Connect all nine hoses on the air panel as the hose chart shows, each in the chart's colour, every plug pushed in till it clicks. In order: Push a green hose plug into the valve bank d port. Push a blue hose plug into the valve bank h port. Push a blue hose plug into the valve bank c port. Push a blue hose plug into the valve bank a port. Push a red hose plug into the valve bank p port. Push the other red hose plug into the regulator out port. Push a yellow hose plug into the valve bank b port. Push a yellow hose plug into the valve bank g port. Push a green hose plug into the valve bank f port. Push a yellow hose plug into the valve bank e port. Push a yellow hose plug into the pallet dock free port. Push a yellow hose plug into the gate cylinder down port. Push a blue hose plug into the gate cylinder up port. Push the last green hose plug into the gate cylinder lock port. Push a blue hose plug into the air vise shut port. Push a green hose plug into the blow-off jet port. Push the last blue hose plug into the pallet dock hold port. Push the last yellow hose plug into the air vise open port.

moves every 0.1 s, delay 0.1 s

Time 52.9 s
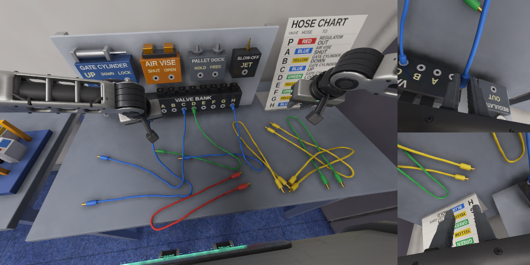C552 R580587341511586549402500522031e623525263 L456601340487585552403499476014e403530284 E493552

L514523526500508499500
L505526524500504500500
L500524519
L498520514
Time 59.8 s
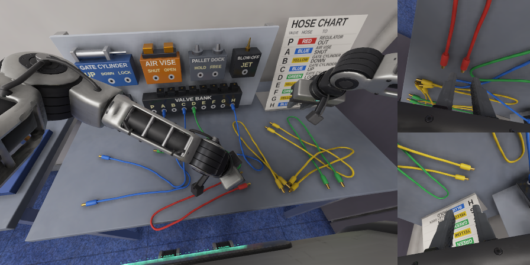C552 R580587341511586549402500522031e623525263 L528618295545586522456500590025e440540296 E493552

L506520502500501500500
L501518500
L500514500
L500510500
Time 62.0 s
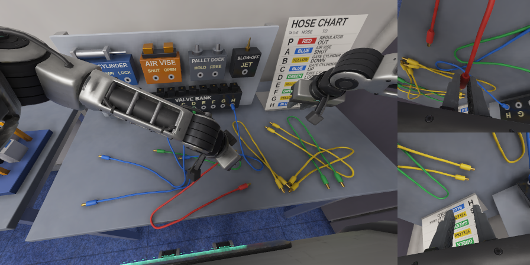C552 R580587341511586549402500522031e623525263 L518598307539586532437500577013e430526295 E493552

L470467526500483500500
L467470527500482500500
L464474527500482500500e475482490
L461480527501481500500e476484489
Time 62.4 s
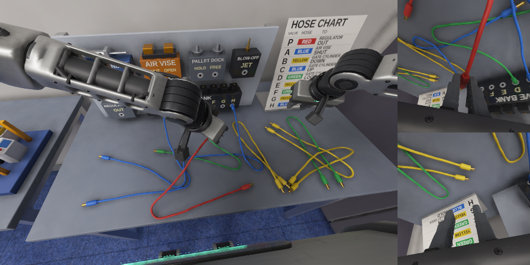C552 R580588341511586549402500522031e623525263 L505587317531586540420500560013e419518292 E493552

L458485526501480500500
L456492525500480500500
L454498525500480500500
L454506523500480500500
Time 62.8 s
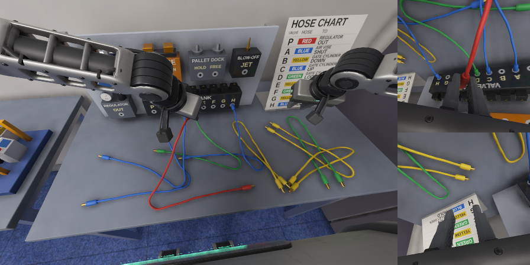C552 R580587341511586549402500522031e623525263 L484583329516586549405501531013e409515287 E493552

L454511521500481501500e482505491
L454517519500482501500e483506491
L456521517501482500500e485510492
L459526515501483500500
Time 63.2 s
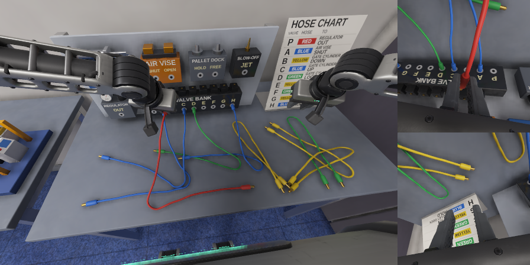C552 R580587341511587549402500522031e623525263 L467589336504585552400500507013e401519283 E493552

L462530516500485500500
L468533517500489500500
L476534519500492500500
L485533521500495500500e506516506
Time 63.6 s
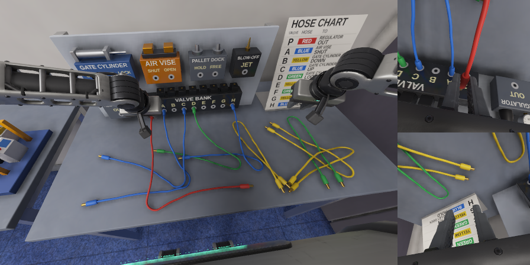C552 R580587341511586549402500522031e623525263 L453603344495585552401500490013e399527282 E493552

L491530521
L496524518501499500500
L498519514
L499513509
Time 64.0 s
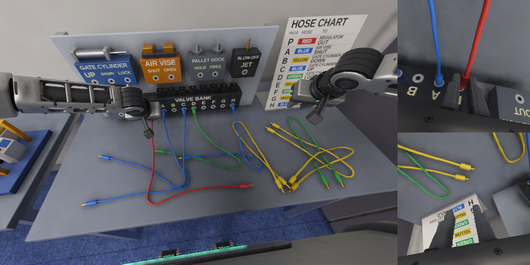C552 R580587341511586549402500522031e623525263 L450614352493585552401500487013e403534284 E493552

L500508505
L500503503
hold
hold
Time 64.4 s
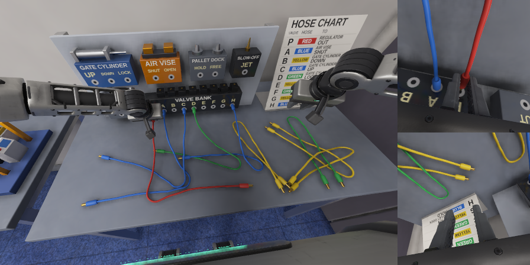C552 R580587341511586549402500522031e623525263 L450616353494585552401500487013e404535285 E493552

hold
L500500502
L499500505
L499500506
L500500507
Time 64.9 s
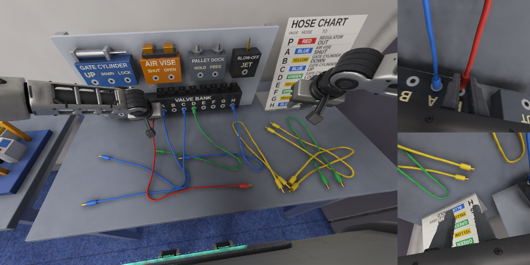C552 R580587341511586549402500522031e623525263 L450616355494585552401500487013e404535285 E493552

L500499508
L499499509
L498499510
L499497512
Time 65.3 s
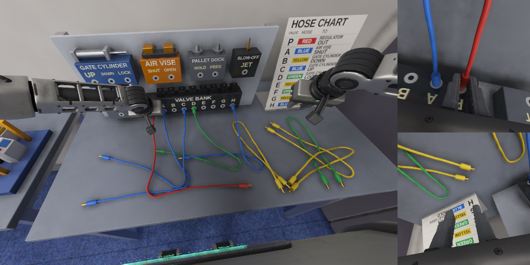C552 R580587342511586549402500522031e623525263 L450616358494586551401500487013e406536286 E493552

L499497515
L499496514e508497505
L499497513
hold
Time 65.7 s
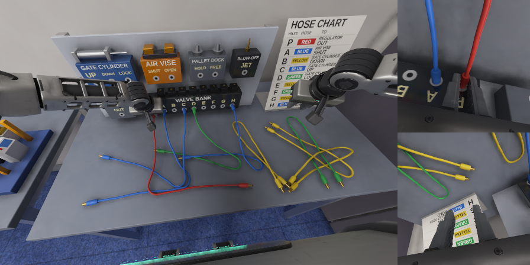C552 R580587342511586549402500522031e623525264 L449617361494586550401500487014e408536288 E493552

hold
hold
L500498504
L500499499
hold
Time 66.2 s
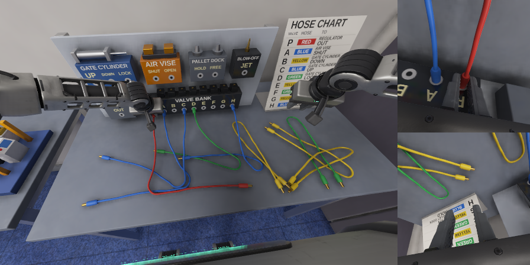C552 R580588341511587549402500522031e623525263 L449617360493586551401500487013e408536287 E493552

L501499499501500500517
L501499499
hold
hold
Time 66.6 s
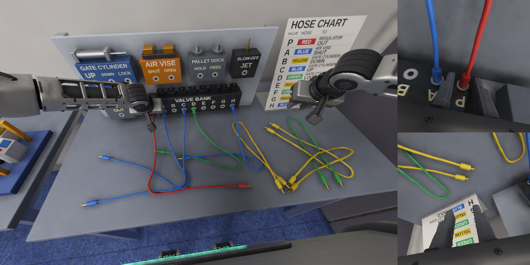C552 R580588341511586549402500522031e623525263 L449616360494585552401500487030e407536287 E493552

hold
hold
L500495495
L501489489
L505484481500502500500
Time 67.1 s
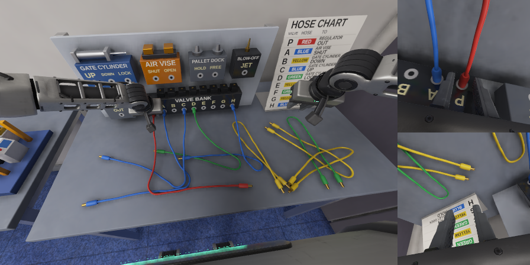C552 R580588341511587549402500522031e623525263 L450614358494585552401500487030e406534286 E493552

L509483474500504500500
L517486469499509500500e489488494
L525491466499514501500e494489496
L533496466499520500500e497495498
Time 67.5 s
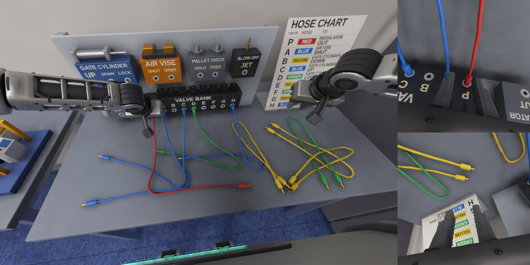C552 R580587341511586549402500522031e623525263 L458607343502585552400500504030e401529283 E493552

L538500467500524500500e502496501
L541503467500525500500e504499503
L543503468499526500500e508500505
L543504468499526500500e511501507
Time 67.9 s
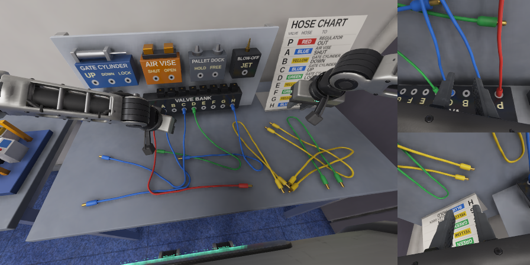C552 R580587341511587549402500522031e623525263 L476608329521586547409500540030e403528284 E493552

L542504468499526500500e515498509
L542504467500526500500
L542504467500526500500
L542504466499526500500
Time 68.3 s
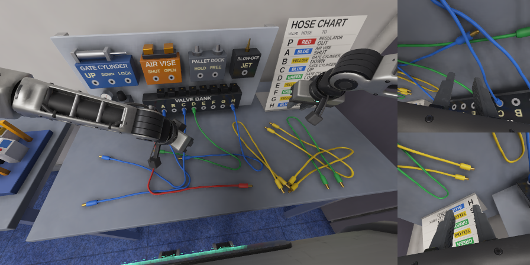C552 R580588341511586549402500522031e623525263 L492610317535586538427500569030e410529289 E493552

L541503467499526500500
L541504468500526500500e533493512
L541504468500526500500e536492511
Re500501500 L542503467500526500500e539492510
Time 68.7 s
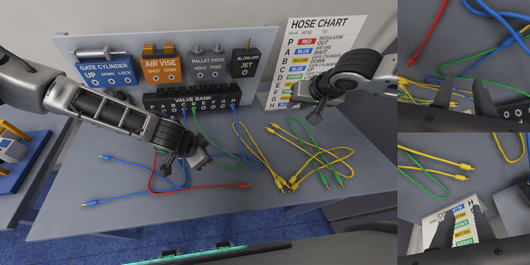C552 R580586341511586549402500522031e623524263 L512611301547586519463500593030e423525294 E493552

L540503467499526500500e541490508
L536502471500523500500
L530504475500519500500
L522502482500514500500
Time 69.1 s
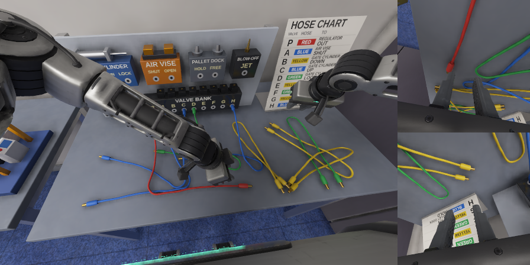C552 R580588341511587549402500522031e623525263 L526614290550586504492500600030e440524296 E493552

L513500490500509500500
L506500496
hold
L500500499
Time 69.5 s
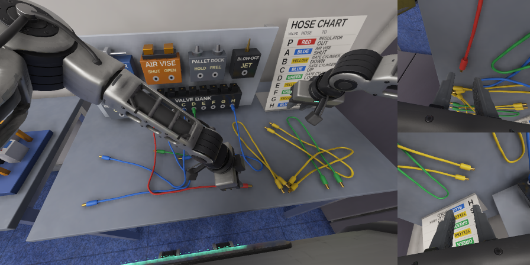C552 R580588341511586549402500522031e623525263 L529614288550586500500500600030e445522296 E493552

hold
L501501500500500500497
L509508500
L516515500500501500500e513519500
Re500502500 L516519501e508528500
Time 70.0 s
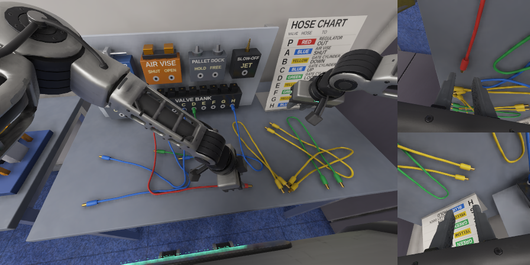C552 R580586341511586549402500522031e623524263 L534616288550587500501500600027e448524296 E493552

L512520501e501531500
L506519501500500499500e497530499
L501520500500500499497e494528498
L500514501e495519498
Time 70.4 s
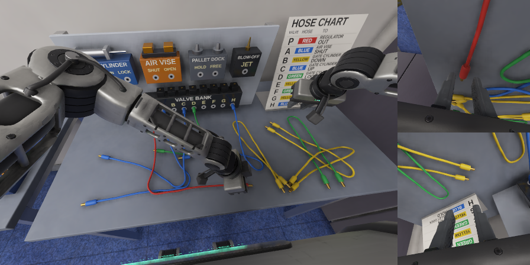C552 R580587341511586549402500522031e623526263 L536625288551586499501500600024e448538296 E493552

L500510500e500512498
L500506500e501505499
Le500500500
hold
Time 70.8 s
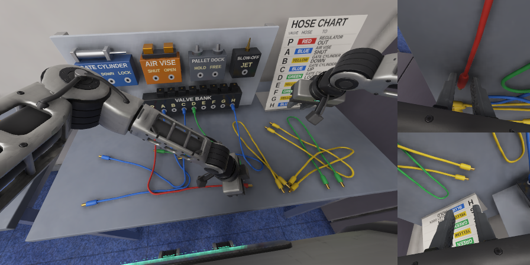C552 R580587341511587549402500522031e623525263 L536628288551586500501500600024e448542295 E493552

hold
hold
L500500500500500500476
hold
hold
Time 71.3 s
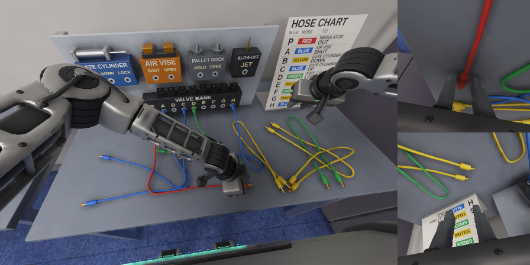C552 R580587341511586549402500522031e623525263 L536628288551586500501500600014e448541295 E493552

hold
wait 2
L499491500
L498482502500499500500
L494473505500497500500
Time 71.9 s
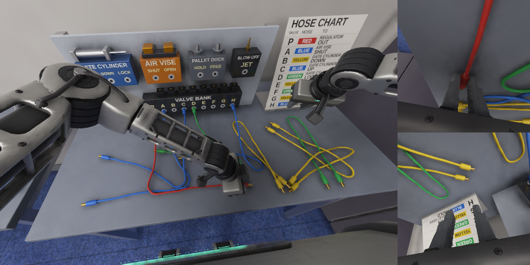C552 R580587341511586549402500522031e623525263 L536625288551586500501500600014e446539296 E493552

L488467508500495500500
L480463514500492500500
L475463518499490500500
L471464520499488500500
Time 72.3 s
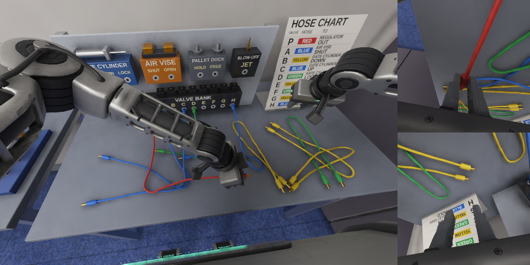C552 R580587341511586549402500522031e623525263 L529611293551586505491500600014e436528296 E493552

L468466522500486500500
L465468523500485500500e464472490
L464469524500485500500
L463471524500485500500
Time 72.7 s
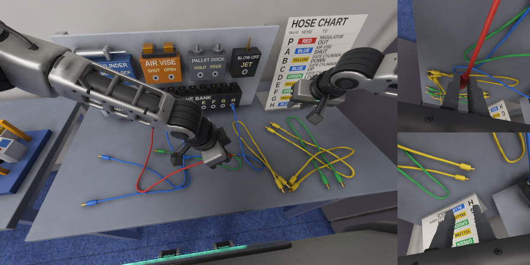C552 R580587341511587549402500522031e623525263 L515596302549586515471500596014e421517292 E493552

L461473524500484500500
L460475524500483500500
L459477524500483500500
L457481524500482500500e471487479
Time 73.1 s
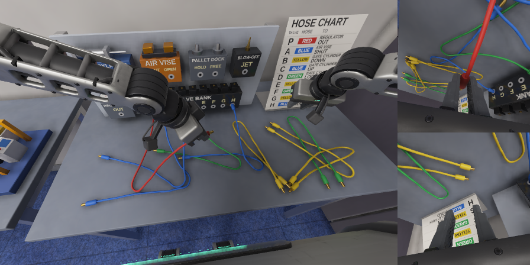C552 R580587341511586549402500522031e623525263 L496583313544586528446500584014e406511284 E493552

L455484523500481500500
L453487522500481501500
L452490521500481501500
L451495520500480500500e479499479
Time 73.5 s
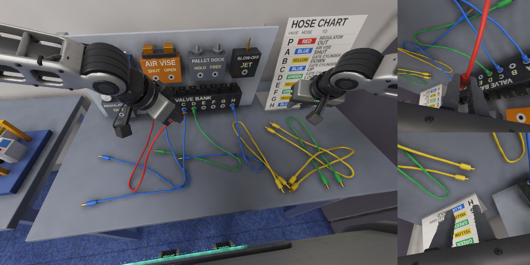C552 R580587341511586549402500522031e623525263 L478578322535586538427500568014e394509274 E493552

L450500519500479500500
L450504517500479500500
L450508515500479500500
L450514513500479501500e486508485
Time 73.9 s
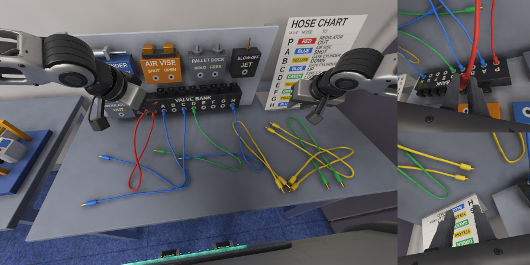C552 R580587341511586549402500522031e623525263 L454579330521585548408501539014e385511265 E493552

L451518512500480501500e488509487
L453521510501480500500e490511489
L454525509501481500500
L456529508500482500500
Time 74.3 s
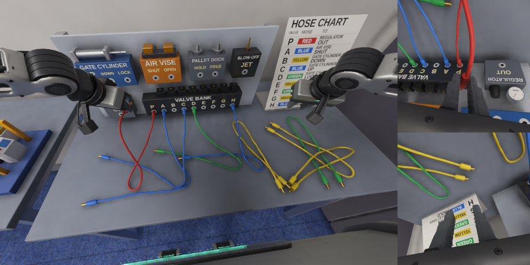C552 R580587341511586549402500522031e623525263 L434588335506585552401500511014e381515260 E493552

L460532508500483500500
L467535511500486501500e496524500
L475535514500490501500e502524508
L483534518500494500500e506518512
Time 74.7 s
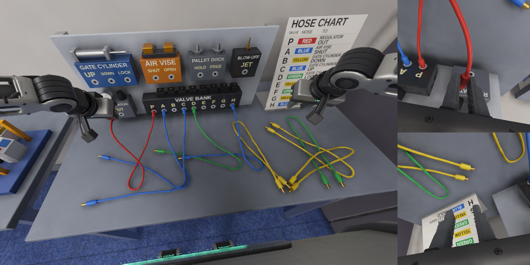C552 R580587341511586549402500522031e623525263 L420601338495585552400500491014e380525261 E493552

L491531521e510514516
L496526519e511512517
L499519515501500500500
L500512510
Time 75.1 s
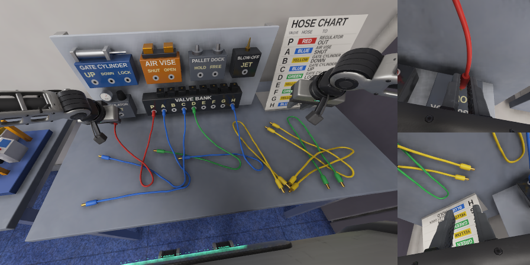C552 R580587341511586549402500522031e623525263 L416614347493585552401500487014e384530267 E493552

L500508506500500500500
hold
hold
hold
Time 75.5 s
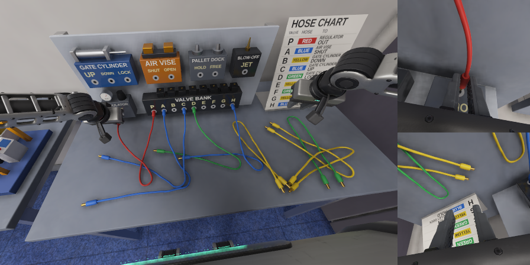C552 R580587341511586549402500522031e623525263 L416616349493585552401500487014e385531269 E493552

hold
L500500503
L500500505
L500500506
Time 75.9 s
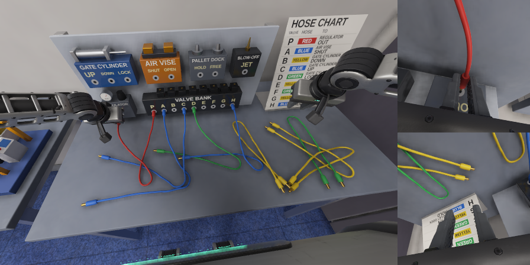C552 R580587341511586549402500522031e623525263 L416616350493585552401500487014e386531269 E493552

L499500507
L499500508
L499499509501500500500
L499498510
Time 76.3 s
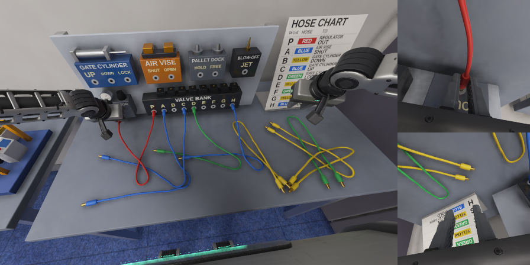C552 R580587341511586549402500522031e623525263 L415616353493585552401500487014e387532271 E493552

L499498512
L498497515
L498496514
L498496513
